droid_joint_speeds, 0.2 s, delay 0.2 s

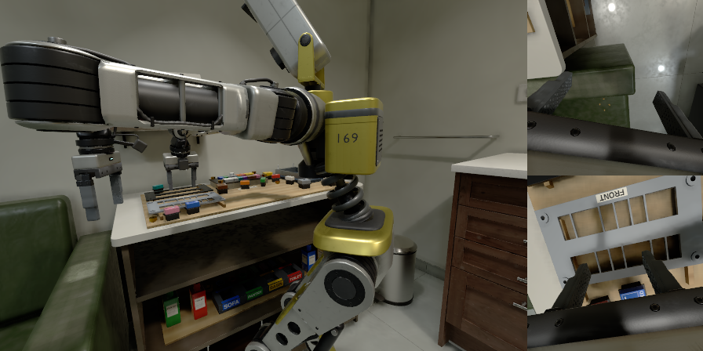R joints 94 -4 -97 64 -98 87 98, 520 51 899, 22 -13 -97, -50 -87 0, 70. L joints 104 74 -101 107 -86 91 -107, 403 364 927, 0 0 -100, -65 76 0, 110. Torso joints 355. Base. Camera -172 624 1075, 50 -84 -18, -86 -51 -4

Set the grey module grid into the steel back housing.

[-0.04, -0.01, -0.02, -0.02, -0.02, -0.03, 0.00, 0.59, 0.00, 0.00, 0.00, 0.00, 0.00, 0.00, 0.00, 0.00, 0.000, 0.000, 0.000, 0.00]
